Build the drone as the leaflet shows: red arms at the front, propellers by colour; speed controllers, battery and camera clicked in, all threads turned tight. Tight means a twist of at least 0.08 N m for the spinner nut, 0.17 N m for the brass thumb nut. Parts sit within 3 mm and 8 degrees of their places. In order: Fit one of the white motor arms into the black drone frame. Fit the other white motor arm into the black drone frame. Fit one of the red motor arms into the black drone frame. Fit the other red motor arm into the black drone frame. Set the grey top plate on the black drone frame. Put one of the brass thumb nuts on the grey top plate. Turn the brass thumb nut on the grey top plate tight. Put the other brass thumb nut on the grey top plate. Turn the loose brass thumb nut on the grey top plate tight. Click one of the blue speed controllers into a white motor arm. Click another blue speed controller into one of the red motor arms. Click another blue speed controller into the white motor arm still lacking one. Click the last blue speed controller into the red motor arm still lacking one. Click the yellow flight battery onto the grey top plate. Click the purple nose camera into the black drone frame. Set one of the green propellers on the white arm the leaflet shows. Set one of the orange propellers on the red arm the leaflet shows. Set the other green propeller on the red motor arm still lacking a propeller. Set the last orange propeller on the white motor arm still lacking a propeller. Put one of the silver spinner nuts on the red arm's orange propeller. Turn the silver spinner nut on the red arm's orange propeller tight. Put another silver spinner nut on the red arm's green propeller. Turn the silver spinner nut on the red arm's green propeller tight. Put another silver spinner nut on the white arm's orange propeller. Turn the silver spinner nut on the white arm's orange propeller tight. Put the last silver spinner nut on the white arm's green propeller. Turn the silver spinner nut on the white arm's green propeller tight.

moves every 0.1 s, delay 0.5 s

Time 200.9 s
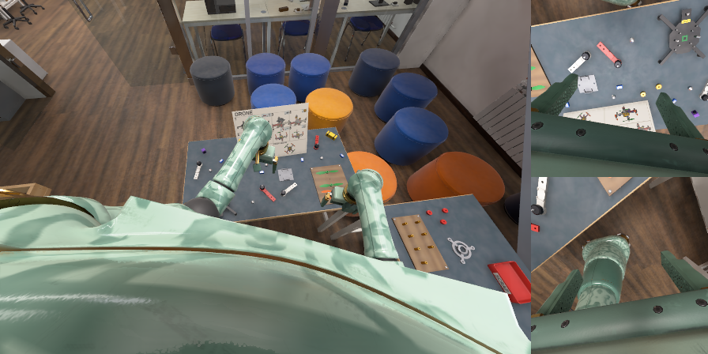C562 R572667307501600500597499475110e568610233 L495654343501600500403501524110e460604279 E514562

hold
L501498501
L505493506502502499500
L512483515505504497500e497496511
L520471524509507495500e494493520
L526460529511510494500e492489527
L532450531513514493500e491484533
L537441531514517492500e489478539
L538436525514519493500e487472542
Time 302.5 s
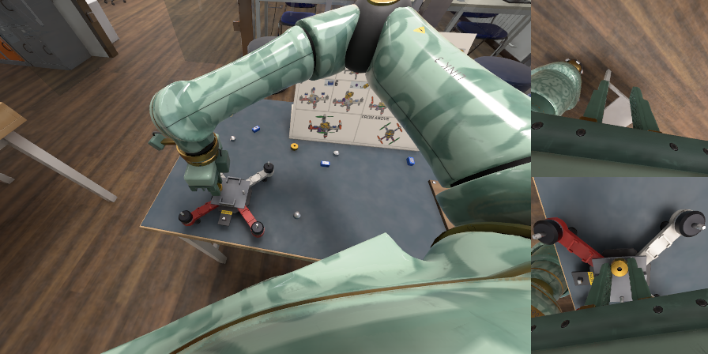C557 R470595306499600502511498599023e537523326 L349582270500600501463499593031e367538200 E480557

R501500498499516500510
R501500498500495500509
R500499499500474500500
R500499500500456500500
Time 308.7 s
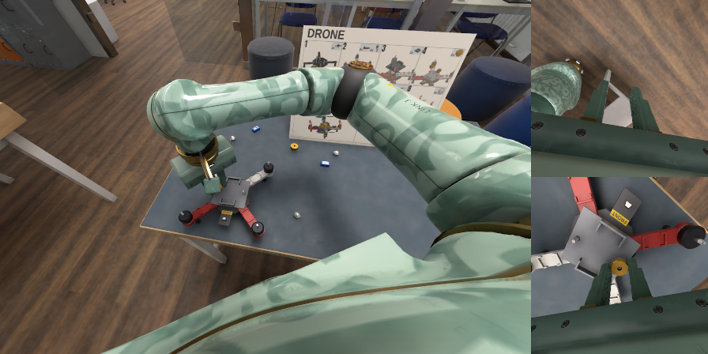C557 R470595305500600502418501442024e539546327 L349582270500600501463499593031e367538200 E480557

R500500500500557500500e500483501
R501500500499549500500
R501500500500534500500
R501500500500523500500
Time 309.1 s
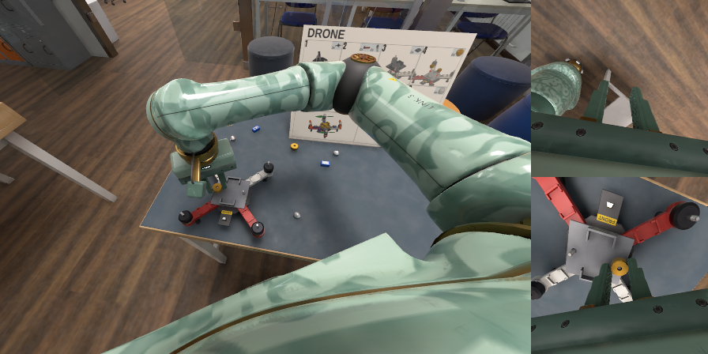C557 R470595305500600502404500470024e539543327 L349581270500600501463499593031e367538200 E480557

R501500500500519500500
R501500500500519500500
R501500500500519500500
R501500499500527499500
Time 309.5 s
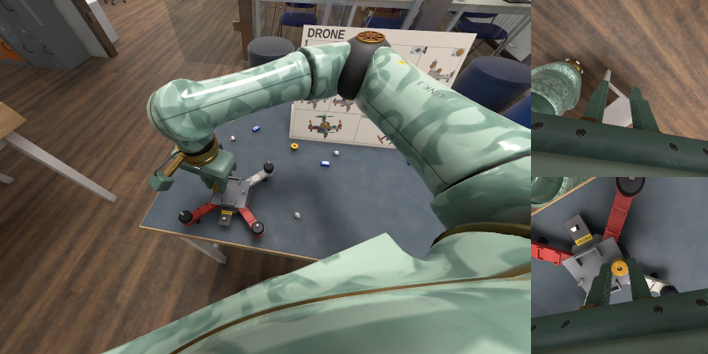C557 R470595305500600501410499544024e539536327 L349582270500600501463499593031e367538200 E480557

R501500499500541499500
R501500499500552499500
R501500499499556500500
R501500499499557500500
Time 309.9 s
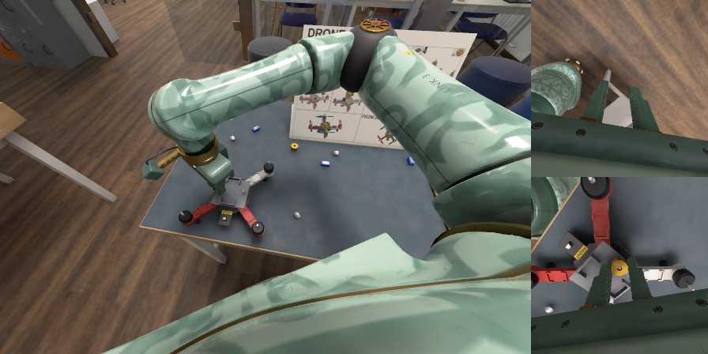C557 R470595305499600501429498570024e539532327 L349581270500600501463499593031e367538200 E480557

R501500499499557500500e497482496
R501500499500549499500
R500499500500479500500
hold
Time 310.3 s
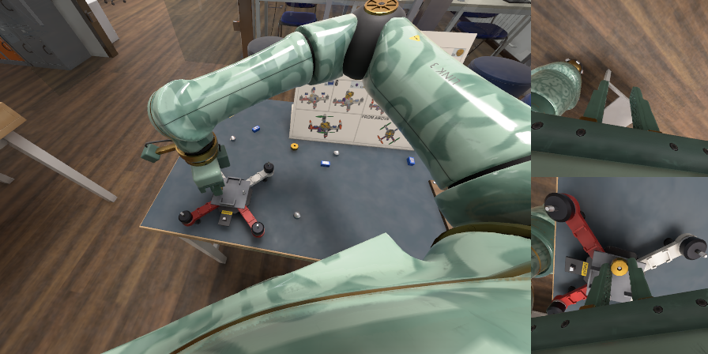C557 R470595305500600502476498597024e538526327 L349581270500600501463499593031e367538200 E480557

hold
hold
hold
R500500500501503500490
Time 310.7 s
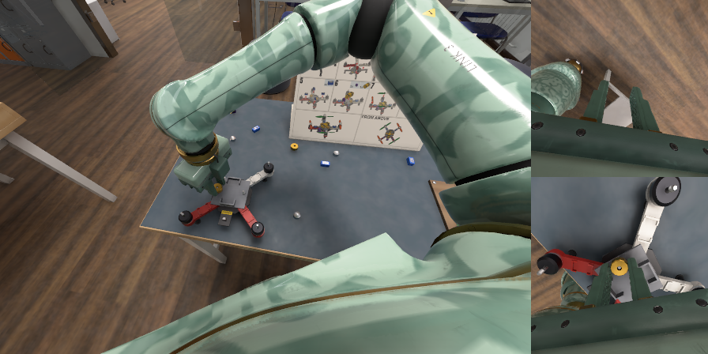C557 R470595306500600502552499585023e536519325 L349582270500600501463499593031e367538200 E480557

R500502500501509500500
R500504500500516500500
R500506500500521500500
R500506500500524500500
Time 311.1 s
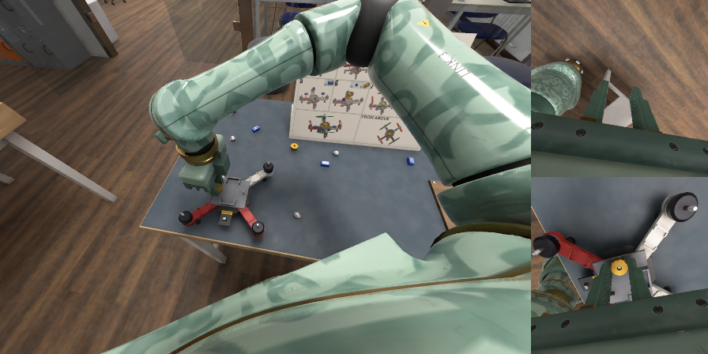C557 R470595306500600501520499598023e537522326 L349582270500600501463499593031e367538200 E480557

R500505500500526500500
R500505500500529500500
R500505500500530500500
R500504500499531500500
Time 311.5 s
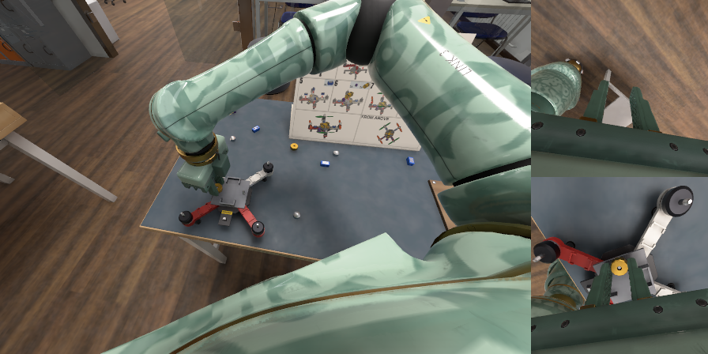C557 R470595306500600502531499595023e537521326 L349582270500600501463499593031e366538201 E480557

R500504500499533500500
R500504500500527500500
R500504500500514500500
hold
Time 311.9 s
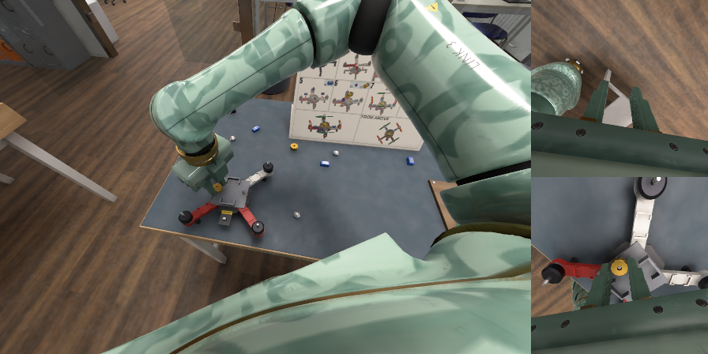C557 R470595306499600502563499577023e536517325 L349582270500600501463499593031e366538201 E480557

hold
R500500500500500500500
hold
hold
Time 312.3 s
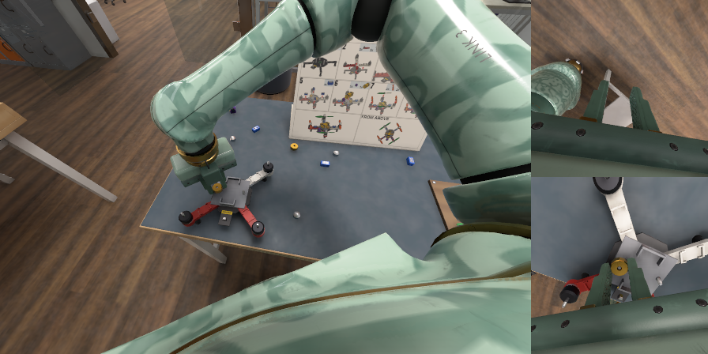C557 R470595306499600502589500545023e535513323 L349582270500600501463499593031e366538201 E480557

hold
R500500500500500500510
R500502500500500500509
R500504500500501500500
hold
R501502500
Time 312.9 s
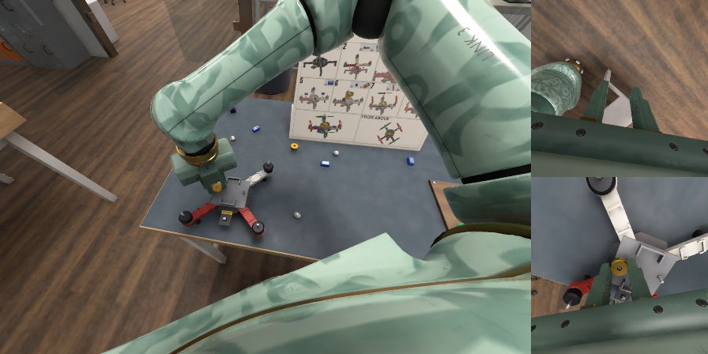C557 R470595306499600502591500542023e535512323 L349582270500600501463499593031e367538200 E480557

R505491503500495500500
R511478508500488500507
R524475518499474501500
R537481529499458500500
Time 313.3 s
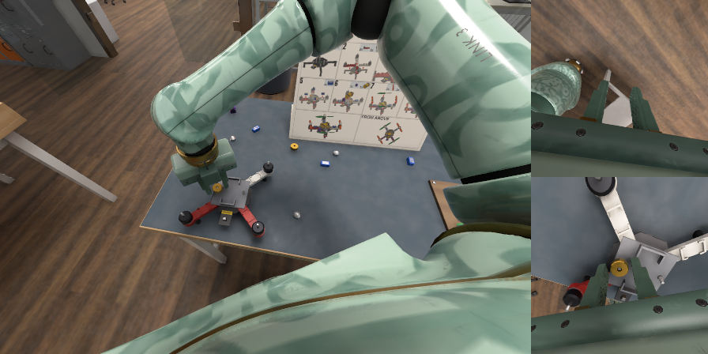C557 R470595306500600502591500541032e534512323 L349582270500600501463499593031e366538200 E480557

R545491535500450500500
R546496537500448500500
R547499537500447500500
R547501537501447499500
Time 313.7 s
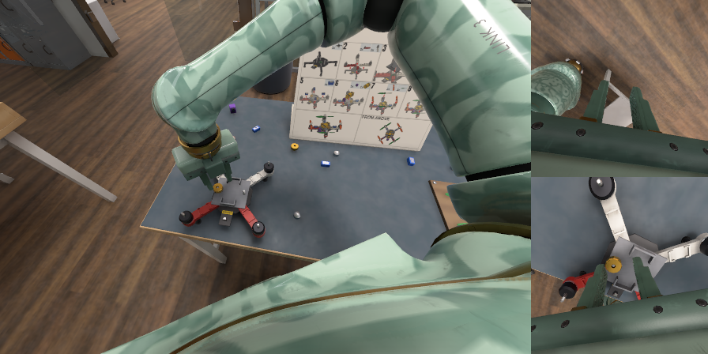C557 R473590308500600502585499553039e538510323 L349582270500600501463499593031e367538200 E480557

R547502537501447499500
R547504537501447499500
R546508536501448500500
R545514536501449500500
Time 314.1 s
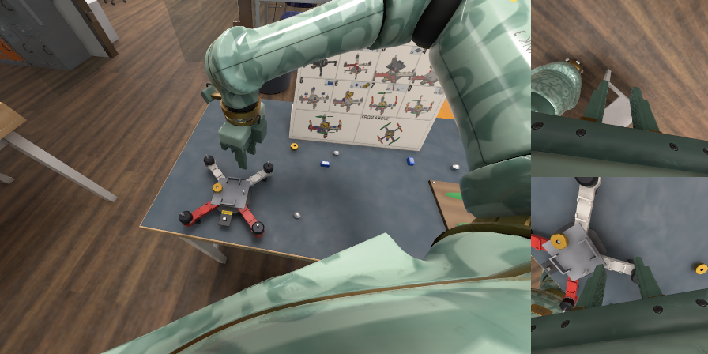C557 R492586323499600501530500595039e560517327 L349582270500600501463499593031e367538200 E480557

R535520528501459499500
R523525518501473499500
R511519508500486500500
hold
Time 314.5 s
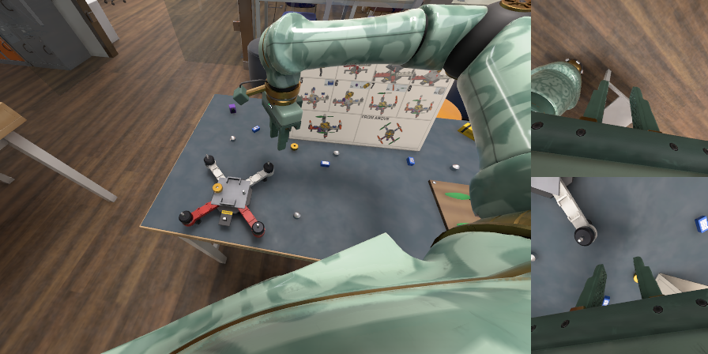C557 R511587338500600501455499589039e580527326 L349582270500600501463499593031e367538200 E480557

R501501500
hold
hold
hold
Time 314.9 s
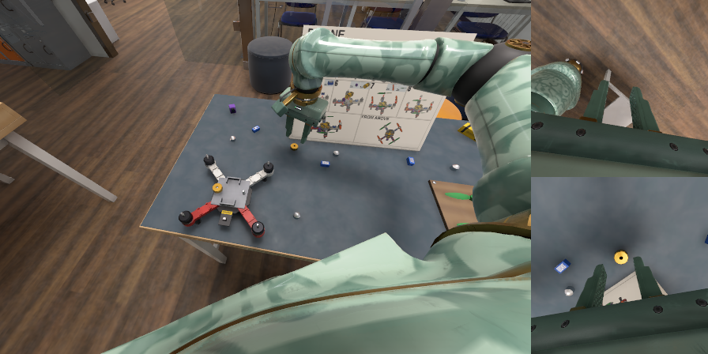C557 R524596348500600501417500555039e591537322 L349582270500600501463499593031e367538200 E480557

R499508501501500499500
R498516501
R498519501
R499516501
R500512500500499500500
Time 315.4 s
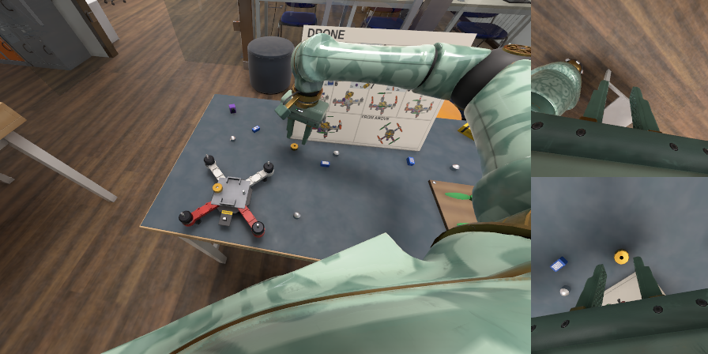C557 R524597348500600501416500554039e592539322 L349582270500600501463499593031e367538200 E480557

R500507499
R500503499
hold
hold
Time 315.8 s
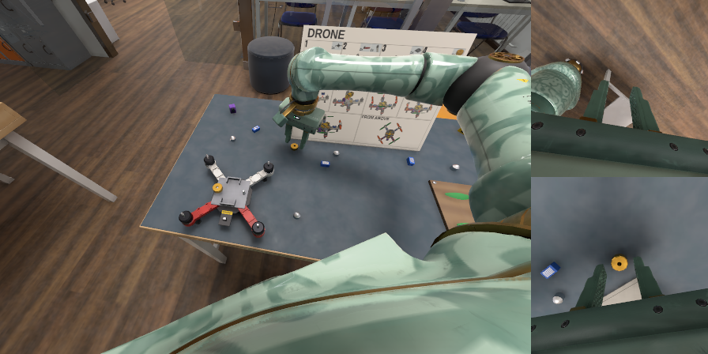C557 R524603349501600501416500554039e591541322 L349582270500600501463499593031e367538200 E480557

R500500500500500500473
hold
hold
hold
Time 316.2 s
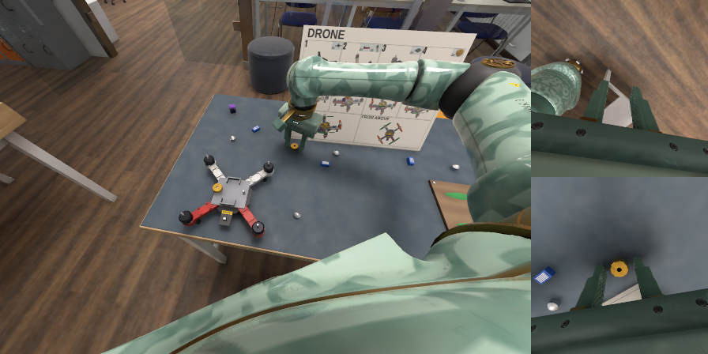C557 R524606349501600501415500553039e590543322 L349582270500600501463499593031e367538200 E480557

hold
hold
R500482498500493500500
R498465496500483500500
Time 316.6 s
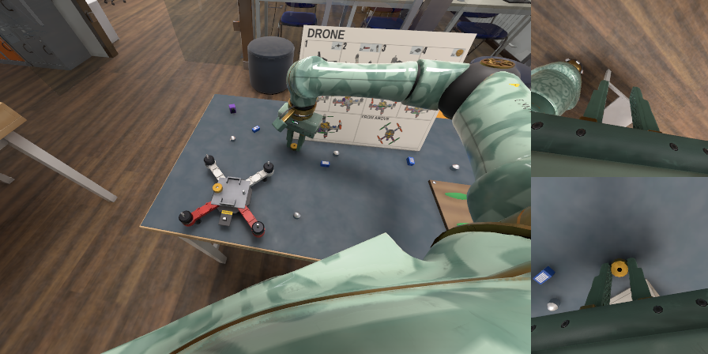C557 R524606349501600501415500553023e590543322 L349582270500600501463499593031e367538200 E480557

R491458488500468500500
R485461481500456500500
R479467474500449500500
R475474469500448500500
R473481465500448500500
R471485463499448500500
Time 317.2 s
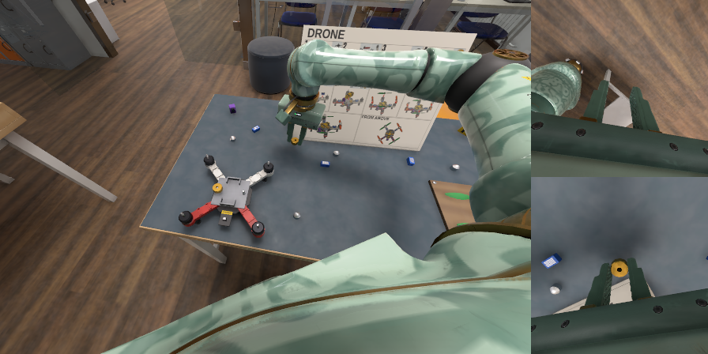C557 R523597348501600502408500538023e591540322 L349582270500600501463499593031e366538200 E480557

R471489462499449500500
R471491462500449500500
R470494462500448500500
R470497462499448500500
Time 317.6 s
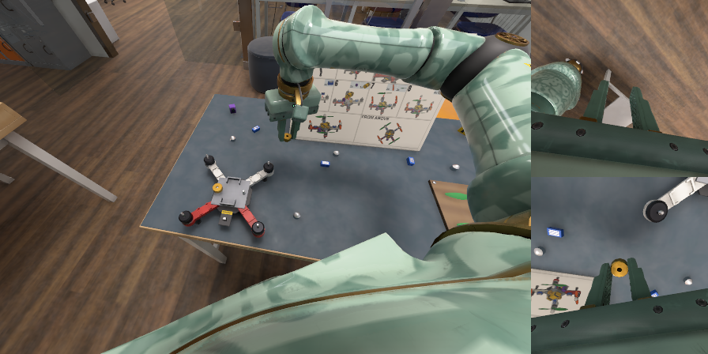C557 R513584336500600502406501466023e586536324 L349582270500600501463499593031e367538200 E480557

R471503462499448500500
R473510465500451500500
R479519473500461500500
R487524483500474500500
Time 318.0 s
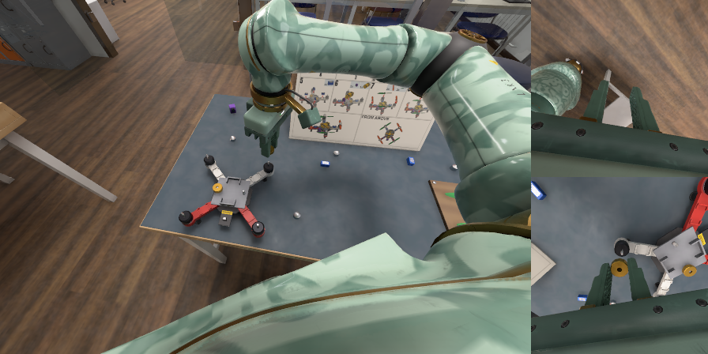C557 R501579321500600503456502410023e574536328 L349582270500600501463499593031e367538200 E480557

R495517493500487501500
R499507498
hold
hold
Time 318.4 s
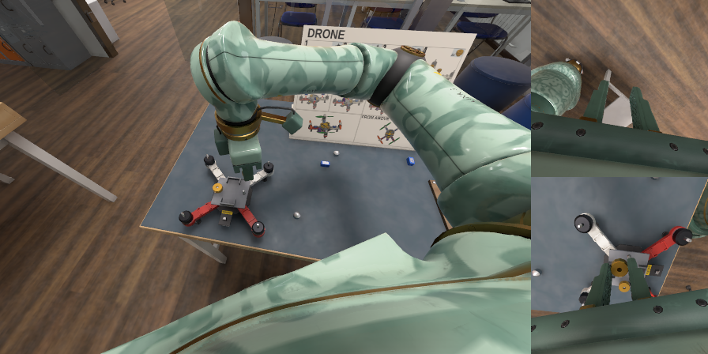C557 R489582306500600502527502404023e557542329 L349582270500600501463499593031e367538200 E480557

hold
R501502500
R501504499499500499500
R501505499
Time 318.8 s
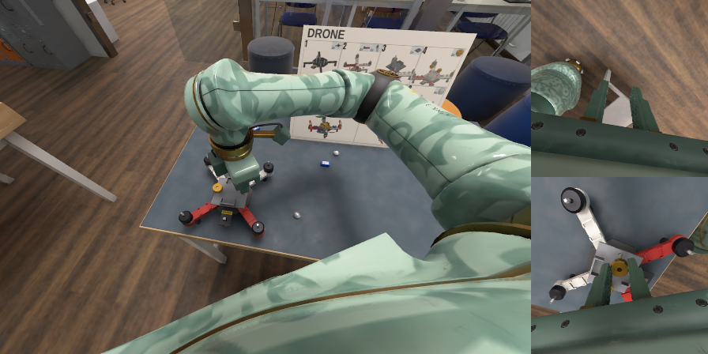C557 R486588303499600502543502410023e552550328 L349582270500600501463499593031e367538200 E480557

R501505500
R501505500
R501505499
R500505499
R500505500
